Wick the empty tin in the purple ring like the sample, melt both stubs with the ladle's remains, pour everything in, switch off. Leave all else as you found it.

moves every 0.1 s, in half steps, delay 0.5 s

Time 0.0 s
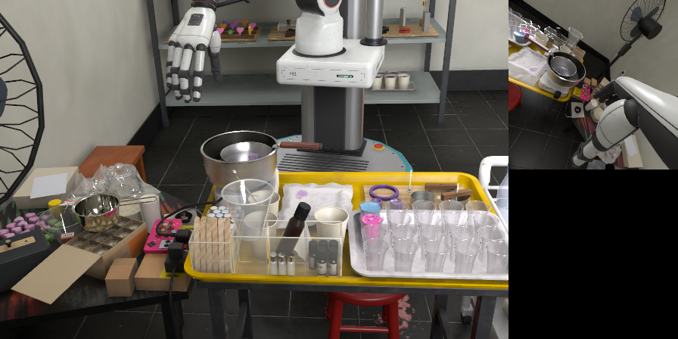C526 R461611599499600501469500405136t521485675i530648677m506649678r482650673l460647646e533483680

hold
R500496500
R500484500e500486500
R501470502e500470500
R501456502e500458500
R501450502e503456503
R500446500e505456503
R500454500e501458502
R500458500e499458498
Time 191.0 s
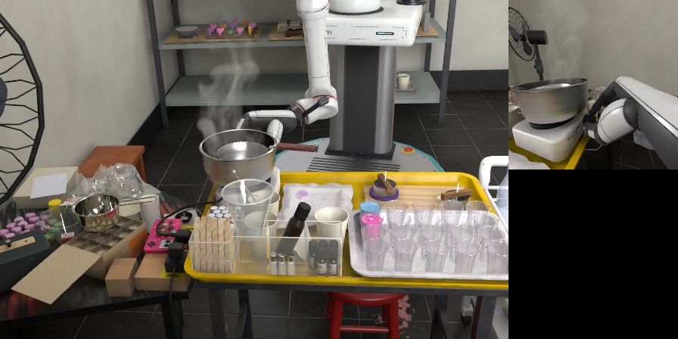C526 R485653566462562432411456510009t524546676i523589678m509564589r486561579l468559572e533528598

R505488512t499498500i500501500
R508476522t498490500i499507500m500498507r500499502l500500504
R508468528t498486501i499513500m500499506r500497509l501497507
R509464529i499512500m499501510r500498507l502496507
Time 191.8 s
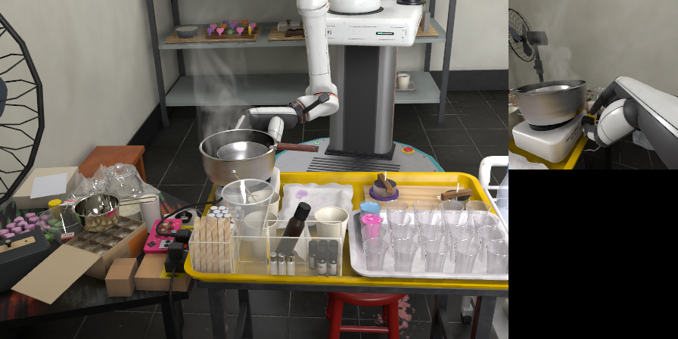C526 R486651568462563432411456510016t524540676i522593678m509563590r486560580l468559573e533526598

R494448542r500500503
R494456536497500497500r500500503l501499501
R496474522l501499501
Rm500500501r500499502
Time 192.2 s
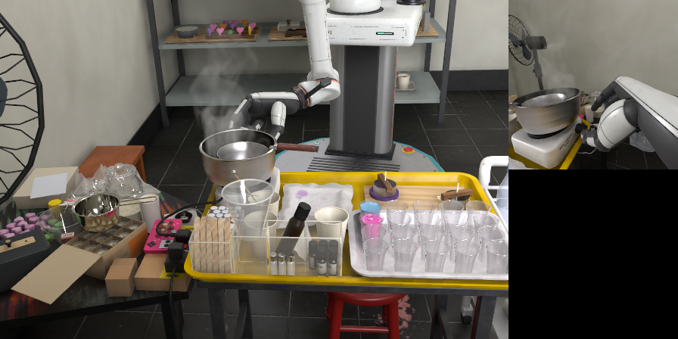C526 R488642575462563432410457510034t522528676i521605678m509562602r486558588l469556581e531518600

hold
hold
hold
hold
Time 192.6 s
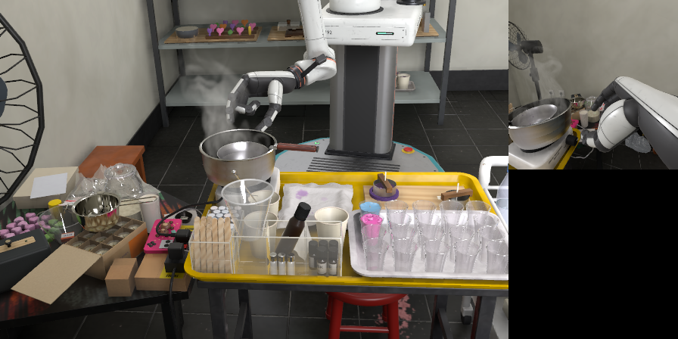C526 R487631584464564432409459510034t522528676i522605678m509562605r486558592l469556584e526507607

hold
hold
hold
hold
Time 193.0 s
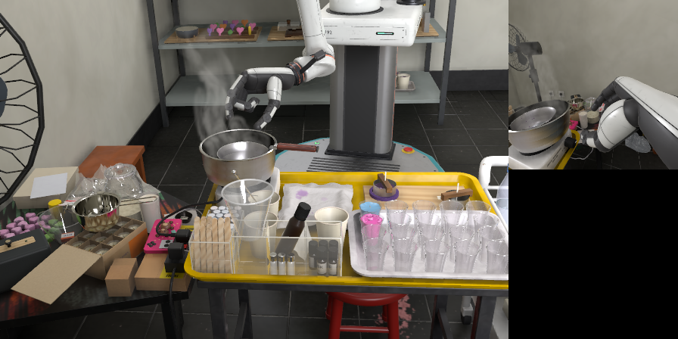C526 R486630584464563432409459510034t522528676i522605678m509562605r486557594l470555585e525506608

hold
hold
hold
hold
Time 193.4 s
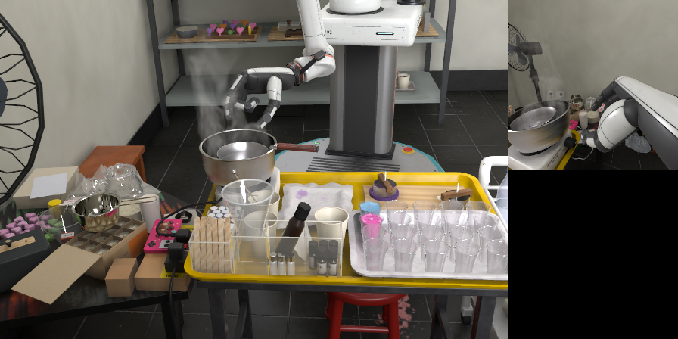C526 R486630584464563431409459510034t522528676i522605678m509562605r486557594l470555585e525506608

hold
hold
hold
hold
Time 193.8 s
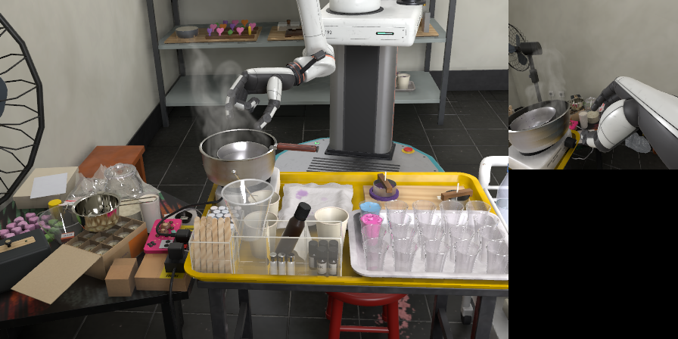C526 R486630584464563431409459510034t522528676i522605678m509562605r486557594l470555585e525506608

hold
hold
hold
hold
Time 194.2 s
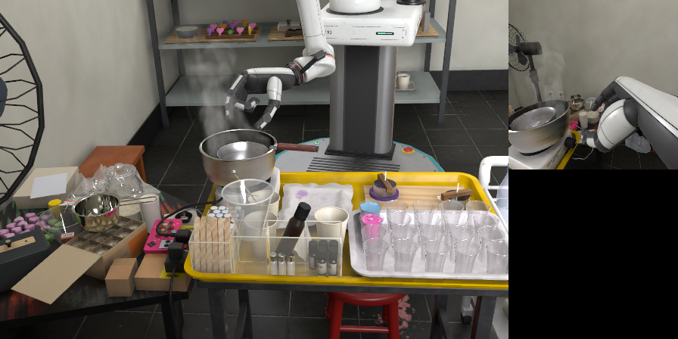C526 R486630584464563431409459510034t522528676i522605678m509562605r486557594l470555585e525506608

done
